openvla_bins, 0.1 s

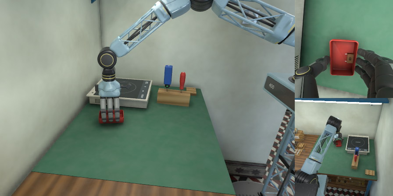R -180 73 1010, -3 90 43, 16 43 -89, 76, tips 0 -53 176, 30 47 178, 0 46 178, -30 46 178. Base. Camera 557, 4 -90 -43

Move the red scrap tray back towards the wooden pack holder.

128 132 130 128 128 128 102 128 128 128 128 128 128 128 128 128 128 128 128 128 128 128
